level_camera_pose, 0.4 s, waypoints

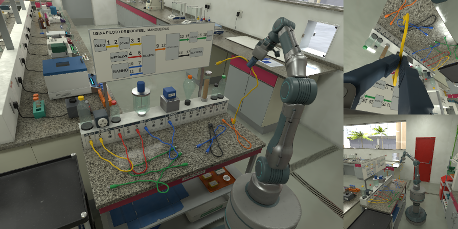R 461 429 1188, -36 89 29, -62 0 -78, 5. Base. Camera 962, 2 55 83, 100 -4 0
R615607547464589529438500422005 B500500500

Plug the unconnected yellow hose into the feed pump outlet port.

R615607547464589529438500422000
